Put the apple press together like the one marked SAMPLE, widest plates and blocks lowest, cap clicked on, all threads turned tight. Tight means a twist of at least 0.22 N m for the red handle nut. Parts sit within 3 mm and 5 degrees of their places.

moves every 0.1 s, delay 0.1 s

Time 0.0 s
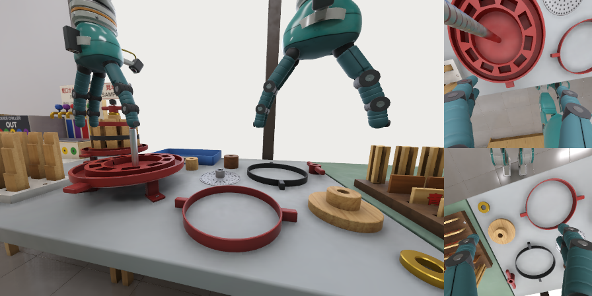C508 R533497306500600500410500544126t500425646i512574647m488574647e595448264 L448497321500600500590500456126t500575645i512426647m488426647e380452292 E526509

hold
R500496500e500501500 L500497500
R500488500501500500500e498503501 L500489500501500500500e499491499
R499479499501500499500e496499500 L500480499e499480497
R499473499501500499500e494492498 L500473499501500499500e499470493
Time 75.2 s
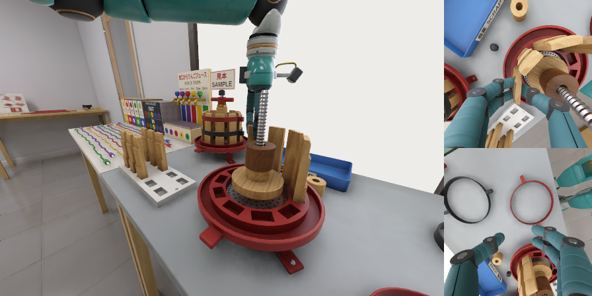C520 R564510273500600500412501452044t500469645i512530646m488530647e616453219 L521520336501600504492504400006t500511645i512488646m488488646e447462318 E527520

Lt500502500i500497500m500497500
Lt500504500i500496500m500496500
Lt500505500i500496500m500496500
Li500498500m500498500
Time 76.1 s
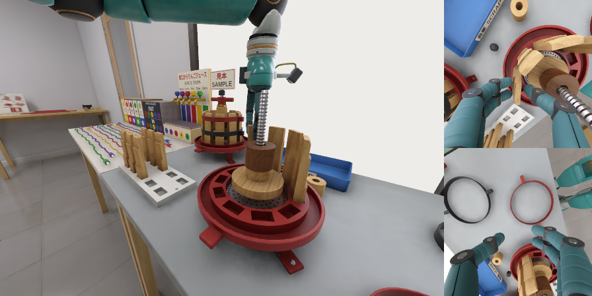C520 R564509273500600500412501452044t500469645i512530646m488530647e616453219 L521519336501600504492504400018t500518645i512483646m488483646e447461318 E527520

L495475502501496500500
L488476505500489500500
L474487510499473500500
L462498515499458500500e469494500
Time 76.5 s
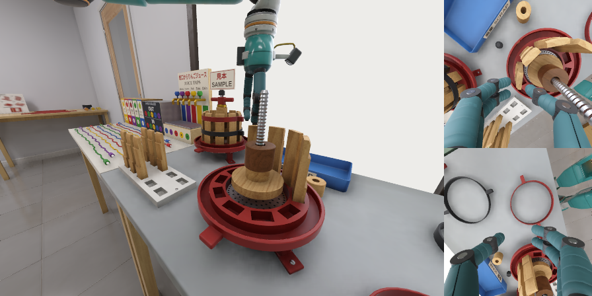C520 R564509273500600501412501452044t500469645i512530646m488530647e616453219 L518510337500600504500504400023t500521645i512480646m488480646e445457317 E527520

L455504518499452500500e464496499
L453504518500451500500e463498497
L453504518500451500500e464498495
L454505518500451499500
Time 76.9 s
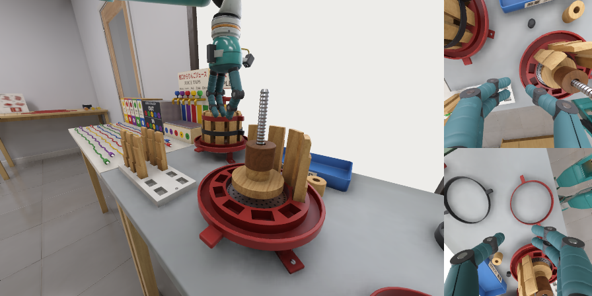C520 R564509273500600501412501452044t500469645i512530646m488530647e616453219 L497510345498600503570503428024t500521645i512480646m488480647e427455316 E527520

L454505518500451499500
R500500500 L454504518500451500500
L454504519500451500500
L454505519500450499500
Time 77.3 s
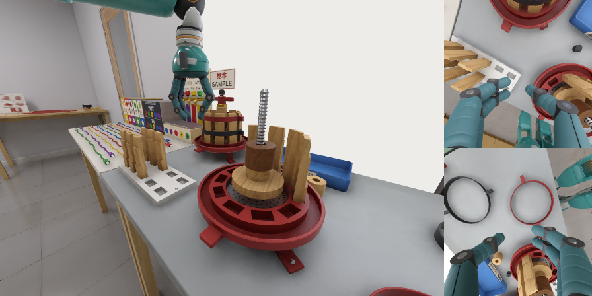C520 R564509273500600500412501452044t500469645i512530646m488530647e616453219 L477512353498600501600502494024t500521645i512480646m488480647e413455313 E527520

L454505518500451499500
L456506517500453499500
L465512514501462500500
L475520509500473500500t500496500i500505500m500505500e490502495
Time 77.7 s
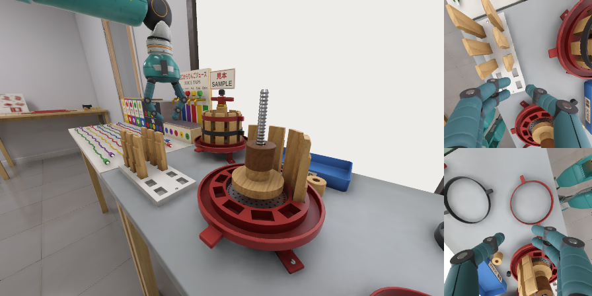C520 R564509273500600501412501452044t500469645i512530646m488530647e616453219 L459514360500600500583500556024t500521645i512480646m488480647e405456309 E527520

L487527505500486500500
L495528502t500496500i500505500m500505500
L499526500t500496500i500505500m500505500
L500517500500500500500t500496500i500505500m500505500
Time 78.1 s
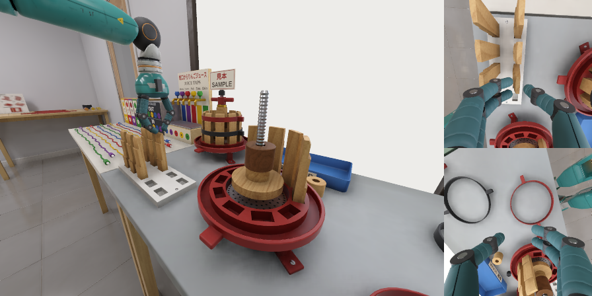C520 R564510273500600500412501452044t500469645i512530646m488530647e616453219 L452525363500600500566500575016t500517645i512484647m488484647e402458308 E527520

L501508500t500496500i500505500m500505500
Lt500496500i500505500m500505500
L500501500t500499500i500501500m500501500
L500501500t500487494i500510496m500510496
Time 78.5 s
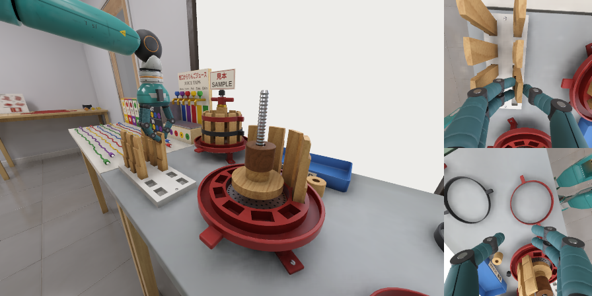C520 R564509273500600501412501452044t500469645i512530646m488530647e616453219 L452530363500600500566500575008t500514646i512489647m488489647e402460309 E527520

L500499500t500475486i500519490m500519490
L500490500t500469480i500524486m500524486
L502480499500501500500t500470481i500524487m500524487
L508474496500506500500
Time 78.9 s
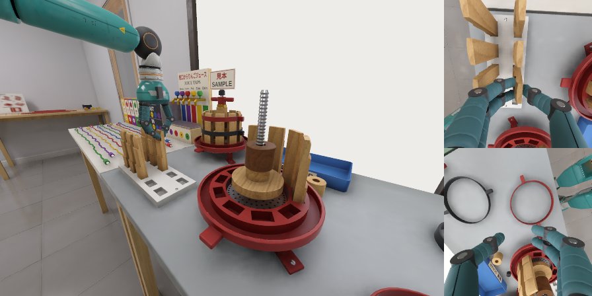C520 R564509273500600500412501452044t500469645i512530646m488530647e616453218 L452527363500600500566500575005t500512644i512490646m488490646e402460309 E527520

L516475492500514500500t500471482
L531481485500529501500
L543488479500541501500
L549492476500546501500
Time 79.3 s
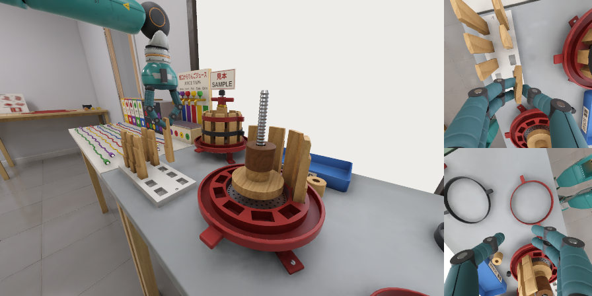C520 R564509273500600500412501452044t500469645i512530646m488530647e616453219 L462518358499600500587501550004t500512644i512490646m488490646e405457309 E527520

L549492476500546501500e526496510
L549492475499546501500
L549492475499546501500
L549492475500546500500
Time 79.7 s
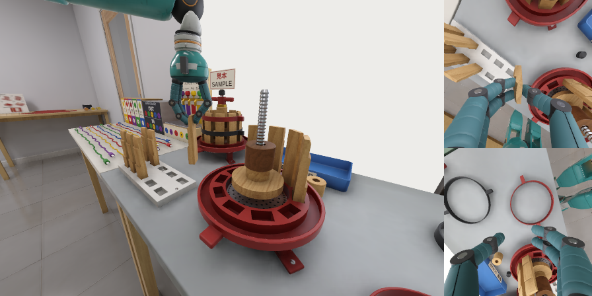C520 R564509273500600500412501452044t500469645i512530646m488530647e616453219 L487514346498600502596503474004t500512644i512490646m488490646e420455315 E527520

L548493476500546500500
L545494477499544501500
L538496480499539501500
L527502487500526500500
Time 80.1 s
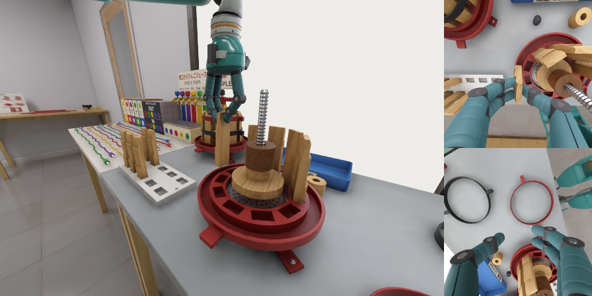C520 R564509273500600500412501452044t500469645i512530646m488530647e616453219 L504511337497600502565503424004t500512644i512490646m488490646e431456317 E527520

L515506493500513500500
L505506497
hold
hold
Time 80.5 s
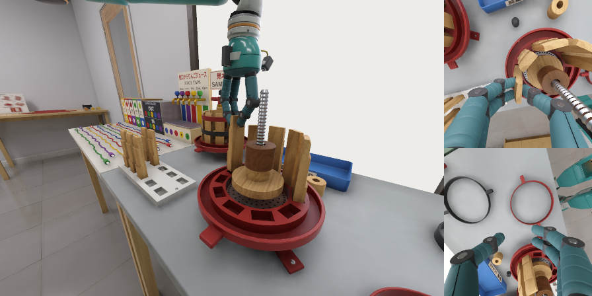C520 R564509273500600500412501452044t500469645i512530646m488530647e616453219 L510513334498600503550504414004t500512644i512490646m488490646e438457318 E527520

hold
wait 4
L500502500501499499500
L499504501501499498500
L499504501500499499500
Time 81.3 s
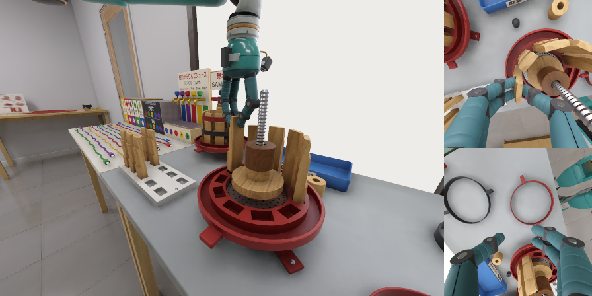C520 R564509273500600500412501452044t500469645i512530646m488530647e616453219 L510514334499600504552504414004t500512644i512490646m488490646e437457318 E527520

L500504500
L500505499
L500505500
L500505500
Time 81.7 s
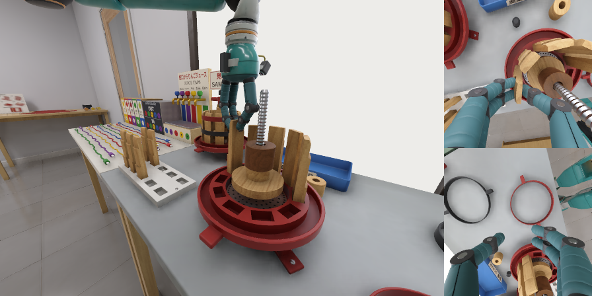C520 R564509273500600500412501452044t500469645i512530646m488530647e616453219 L510516334499600503552503415004t500512644i512490646m488490646e437459318 E527520

L500505500
L500505500e500498500
L500504500
L500504500
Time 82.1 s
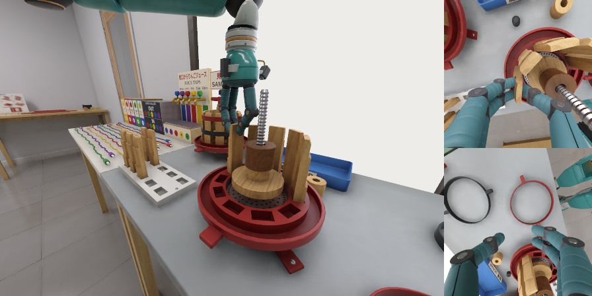C520 R564509273500600500412501452044t500469645i512530646m488530647e616453219 L510518334499600503552503415004t500512644i512490646m488490646e437459318 E527520

L500504500
L500503500
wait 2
Lt500479490i500518492m500518492
Lt500494497i500505498m500505498
Lt500501500i500499500m500499500
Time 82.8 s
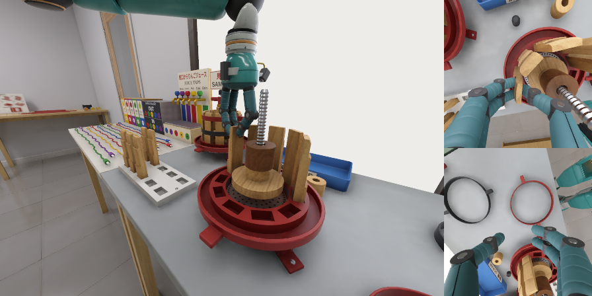C520 R564509273500600500412501452044t500469645i512530646m488530647e616453219 L510519334499600503552503415006t500512644i512490646m488490646e437459318 E527520

Lt500502500i500498500m500498500
Lt500503500i500497500m500497500
Lt500503500i500497500m500497500
hold
Li500497500m500497500
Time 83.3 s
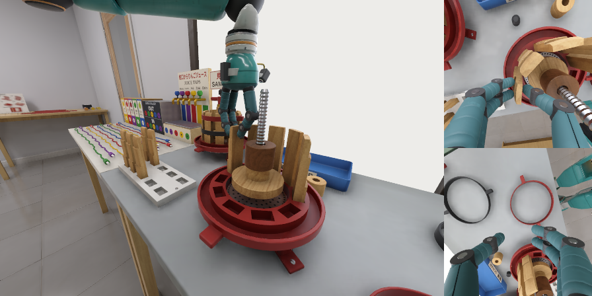C520 R564509273500600500412501452044t500469645i512530646m488530647e616453219 L510519334499600503552503415014t500517645i512485646m488485646e437459318 E527520

L500498500i500497500m500497500
L500490500t500501501
L499481500t500504501i500496500m500496500
L496475501500497500500
L488476503500491500500
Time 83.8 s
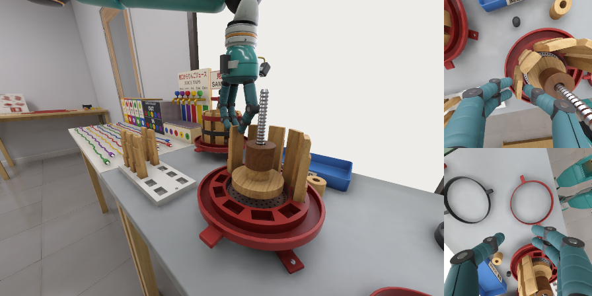C520 R564509273500600500412501452044t500469645i512530646m488530647e616453219 L509514334499600503553503415020t500519645i512482646m488482646e436456317 E527520

L470487508500476499500
L453499511500463499500
L445505513499457499500
L445506514499456499500
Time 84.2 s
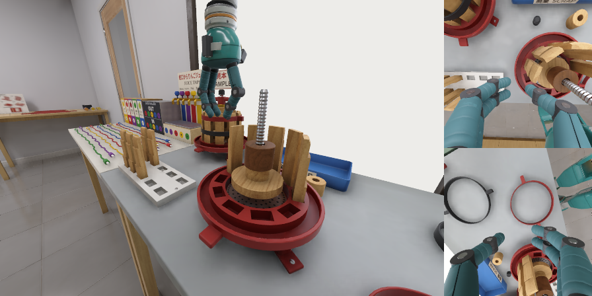C520 R564509273500600500412501452044t500469645i512530646m488530647e616453219 L497509337499600503577503437023t500521646i512480646m488480646e425454316 E527520

L446506514500457499500
L446506513500457500500
L446506513499457500500e465495482
L446506513499457499500
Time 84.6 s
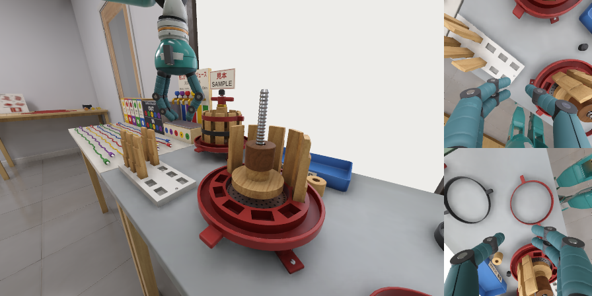C520 R564509273500600501412501452044t500469645i512530646m488530647e616453219 L470512344499600502600501506023t500521646i512480646m488480646e402453307 E527520

L446506514500456499500
L448509513499458500500
L459515510499467500500
L472522507500477500500t500495500i500505500m500505500
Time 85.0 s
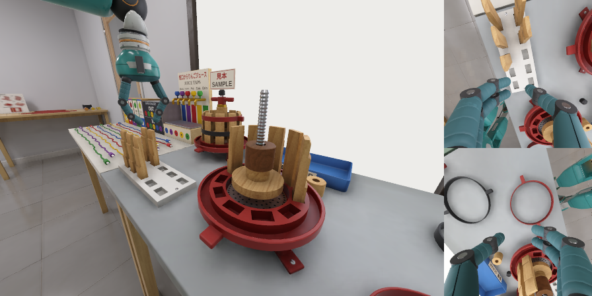C520 R564509273500600501412501452044t500469645i512530646m488530647e616453219 L447516350500600500577500564023t500521646i512480646m488480646e391453300 E527520

L486527504500488500500
L495528501t500495500i500505500m500505500
L500524500t500495500i500505500m500505500
L501517500t500495500i500505500m500505500
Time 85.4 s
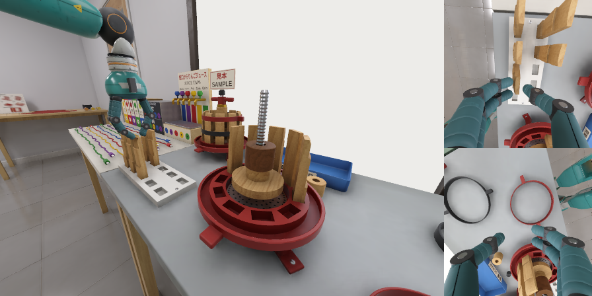C520 R564509273500600500412501452044t500469645i512530646m488530647e616453219 L442526351500600500566500575014t500516646i512484647m488484646e389455299 E527520

L501509500t500495500i500505500m500505500
Lt500499500i500501500m500501500
Lt500487494i500510496m500509496
Lt500475486i500519491m500518491
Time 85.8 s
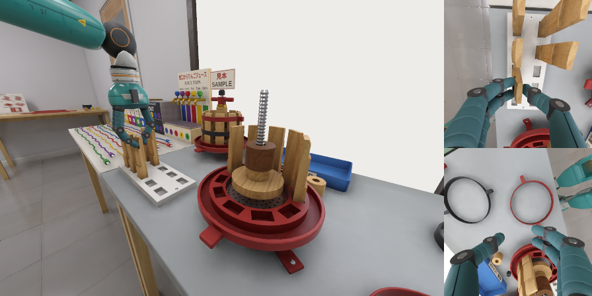C520 R564509273500600501412501452044t500469645i512530646m488530647e616453219 L442530351500600500566500575008t500513646i512488647m488488647e389457300 E527520

L500498500t500468480i500525487m500524487
L500489500t500470480
L502479498501499500500t500470481i500525487m500524488
L510473491501496500500
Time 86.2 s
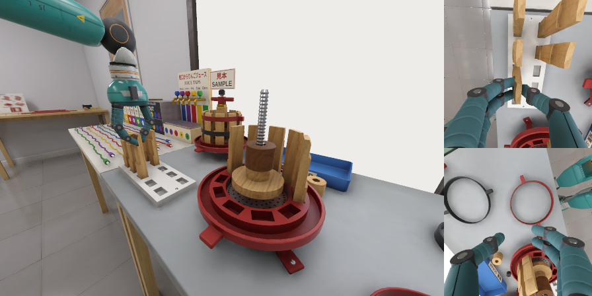C520 R564509273500600500412501452044t500469645i512530646m488530647e616453219 L442526351500600501566499575004t500510644i512488646m488489646e389455299 E527520

L520473483500491500500
L532480473499486500500e509489504
L541487466499483500500e513492508
L544491463499482500500e516497511
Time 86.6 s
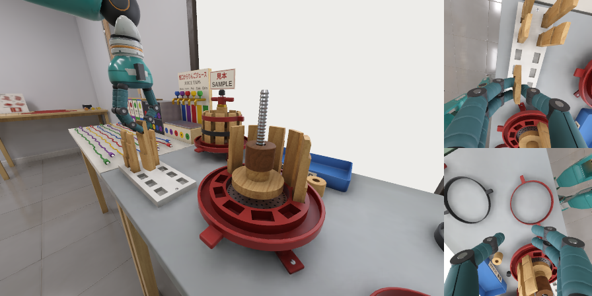C520 R564509273500600500412501452044t500469645i512530646m488530647e616453219 L453517342500600500554499584004t500510644i512488646m488489646e390452299 E527520

L544492462499481500500e520497513
L544490463499481500500
L544492463499481500500
L544491464499480500500
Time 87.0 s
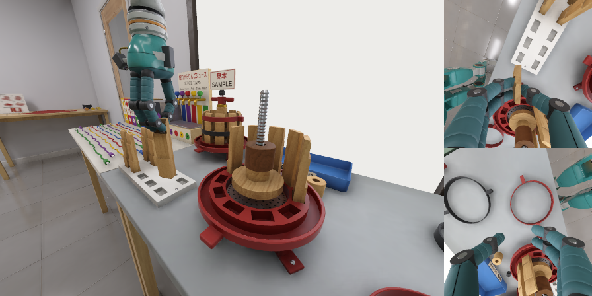C520 R564509273500600500412501452044t500469645i512530646m488530647e616453219 L475513323500600500525500597004t500510644i512488646m488489646e402450306 E527520

L544490463499480500500
L544490463499481500500
L544491463500480500500e544490512
L545492464499478500500e547488509
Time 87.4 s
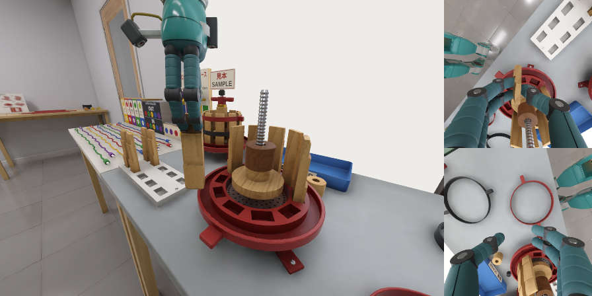C520 R564509273501600500412501452044t500469645i512530646m488530647e616453219 L492509309500600499500501600004t500510644i512488646m488489646e414449311 E527520

L547492466499477500500
L550494472500480499500t500471482i500526486m500525487
L550499482499484499500
L548505502499483499500
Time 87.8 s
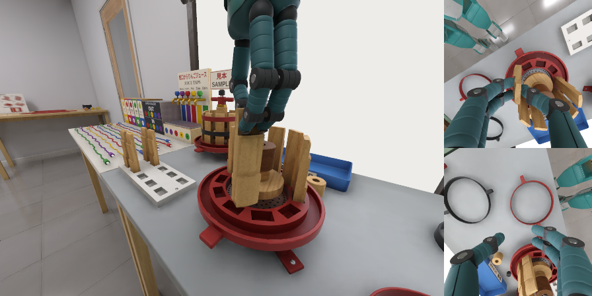C520 R564509273501600500412501452044t500469645i512530646m488530647e616453219 L513507295501600498469502595004t500510644i512488646m488489646e437444314 E527520

L543511518500482499500
L529515519500487499500
L516516513500494499500
L506509506500498499500
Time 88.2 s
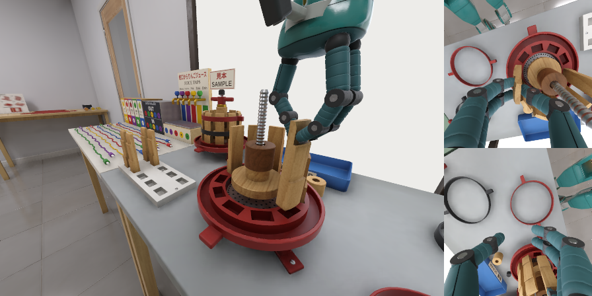C520 R564509273500600500412501452044t500469645i512530646m488530647e616453219 L529513301502600498449503586004t500510644i512488646m488489646e454448314 E527520

hold
hold
hold
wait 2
L500500500
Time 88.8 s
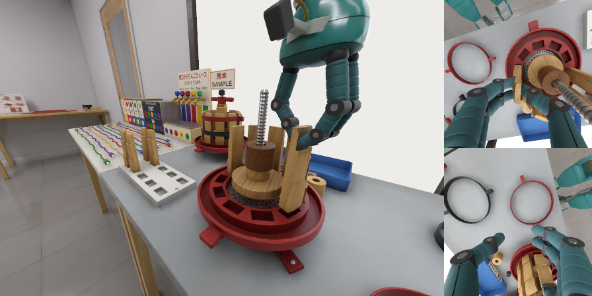C520 R564509273500600500412501452044t500469645i512530646m488530647e616453219 L529513301502600498449503586004t500510644i512488646m488489646e455448314 E527520

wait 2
L500501500
L499502501499500500500
L499504501498499499500
L499505501
L499505500
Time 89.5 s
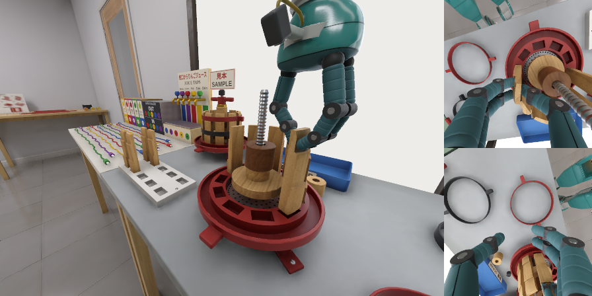C520 R564509273500600500412501452044t500469645i512530646m488530647e616453219 L529515302503600496448505585004t500510644i512488646m488489646e454450315 E527520

L500505500
L500505500
L500505500
L500505500
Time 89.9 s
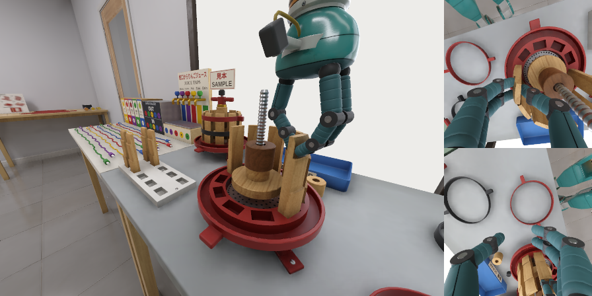C520 R564509273500600500412501452044t500469645i512530646m488530647e616453219 L529517302503600496448505585004t500510644i512488646m488489646e454451315 E527520

L500505500t500472483
L500505500
L500505499
L500505499
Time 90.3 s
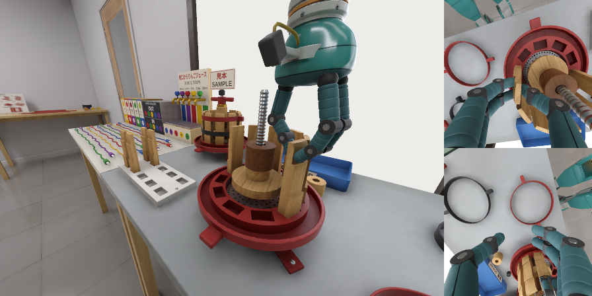C520 R564509273500600500412501452044t500469645i512530646m488530647e616453219 L529519302503600496448505585004t500510644i512488646m488489646e454452315 E527520

L500503500
hold
hold
L500500500
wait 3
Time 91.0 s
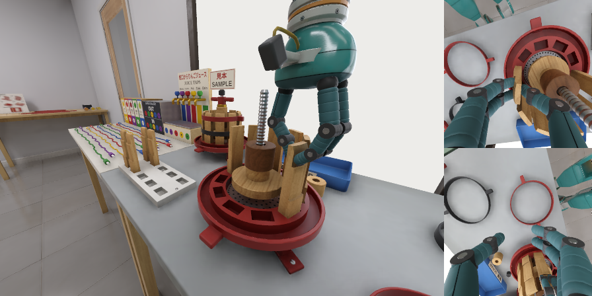C520 R564509273500600500412501452044t500469645i512530646m488530647e616453219 L529519302503600496448505585005t500511645i512488646m488489646e454452315 E527520

Lt500477487i500522489m500521490
Lt500491496i500509497m500508497
Lt500501500i500499500m500499500
Lt500502500i500498500m500498500
Lt500502500i500497500m500497500
Lt500503500i500496500m500496500
Lt500503500
Lt500503500m500498500
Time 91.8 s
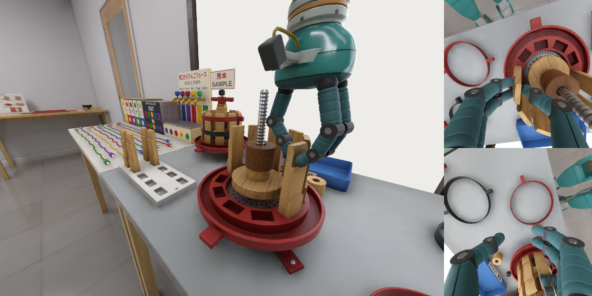C520 R564509273500600500412501452044t500469645i512530646m488530647e616453219 L529520302503600496448505585014t500515645i512484647m488484646e454452315 E527520

Lt500503500
hold
L500499500m500499500
L500491500
L499482500t500503500i500497500m500497500
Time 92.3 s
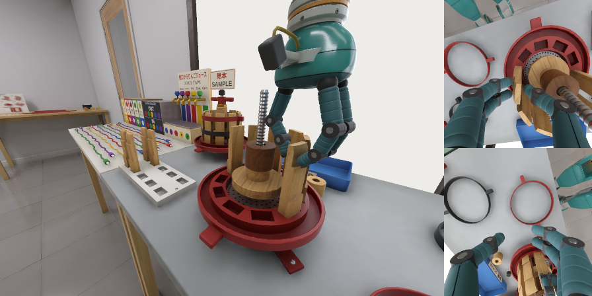C520 R564509273500600500412501452044t500469645i512530646m488530647e616453219 L529519302503600496448505586018t500518645i512483647m488483646e454452315 E527520

L494477494500503500500
L485476486500506501500
L469485482500511501500
L453498484501517501500
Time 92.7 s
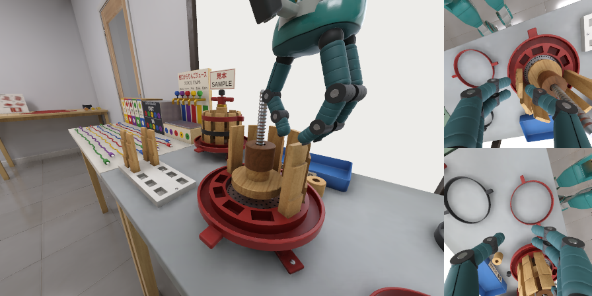C520 R564509273500600501412501452044t500469645i512530646m488530647e616453219 L522509297502600496457504590023t500521645i512480647m488480646e447446315 E527520

L447504502500518500500
L448504523500516500500
L452504537500517501500
L457503543500520501500
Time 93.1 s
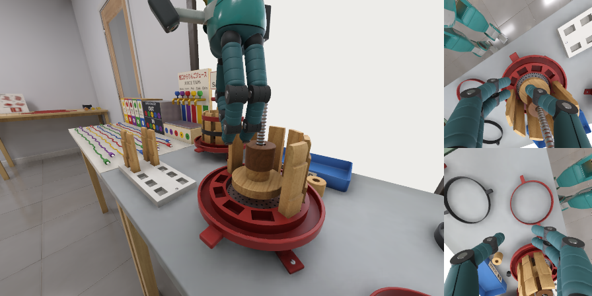C520 R564509273500600501412501452044t500469645i512530646m488530647e616453219 L502511302502600497478503598024t500521645i512480647m488480647e430448315 E527520

L459503546500520500500e459504490
L460503548501519500500
L460503548501518500500
L461503547501518500500
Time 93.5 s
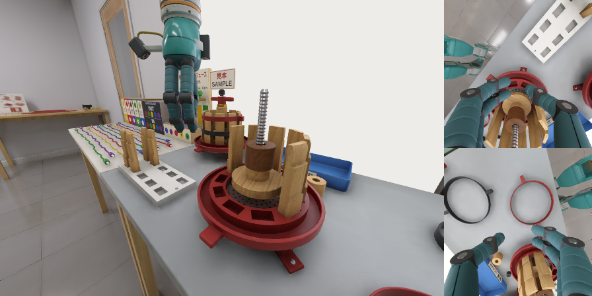C520 R564509273500600500412501452044t500469645i512530646m488530647e616453219 L484512322501600497507503600024t500521645i512480647m488480647e412450311 E527520

L461503548501518500500
L461503548501518500500
L460503547501519500500
L460503547502519501500e493502496
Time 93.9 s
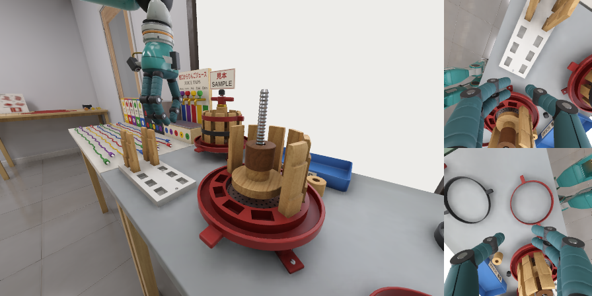C520 R564509273500600501412501452044t500469645i512530646m488530647e616453219 L464513346500600498537502593024t500521645i512480647m488480647e401454307 E527520

L461503548502518500500e498502499
L462503547501518500500
L465510543501517500500
L470514537501515500500t500498500i500504500m500503500
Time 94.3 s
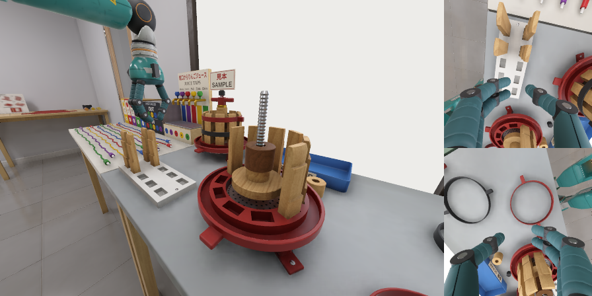C520 R564510273500600500412501452044t500469645i512530646m488530647e616453219 L447516366500600499559501580024t500521645i512480647m488480647e401456307 E527520

L481523523501510500500t500496500i500506500m500505500
L492530510
L499528503t500496501i500506500m500505500
L501522500t500496501i500506500m500505500
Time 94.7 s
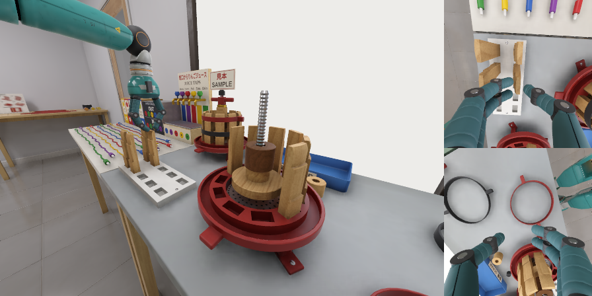C520 R564510273500600500412501452044t500469645i512530646m488530647e616453219 L442526372500600499566501575015t500517645i512485647m488484647e403461309 E527520

L500512499t500496500i500506500m500505500
Lt500494500i500506500m500505500
L500500500t500499500i500501500m500505500
Lt500488495i500509496m500508497
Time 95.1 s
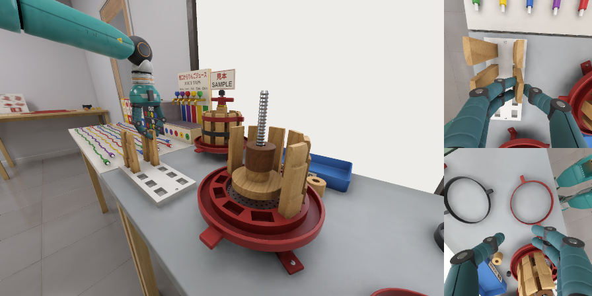C520 R564510273500600501412501452044t500469645i512530646m488530647e616453218 L442530372500600500566500575008t500514646i512489648m488489647e403463309 E527520

L500500500t500477487i500519490m500517491
L500492500t500467479i500526485m500524486
L501481499
L507474492500498500500i500526486m500524487
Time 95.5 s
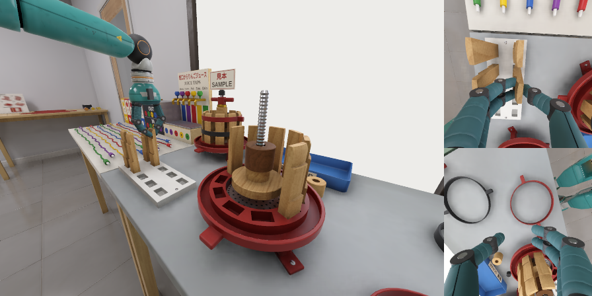C520 R564510273500600500412501452044t500469645i512530646m488530647e616453218 L442526372500600500566500575005t500512645i512491647m488490646e403461309 E527520

L515473482500496500500t500469481
L525479471500494501500
L533487461499492501500
L537491456499491500500e498489497
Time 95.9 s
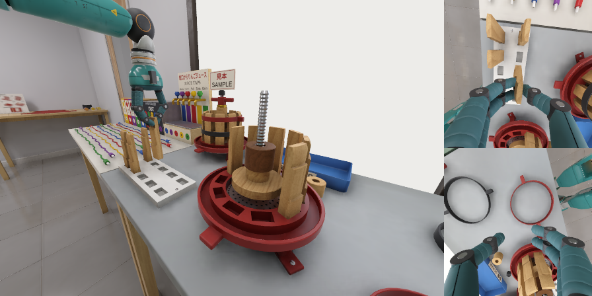C520 R564510273500600500412501452044t500469645i512530646m488530647e616453218 L450518363499600500561500579004t500512645i512491647m488490646e401458307 E527520

L536492456499491500500
L536492456499490500500
L537492456499490500500
L537492456499491500500
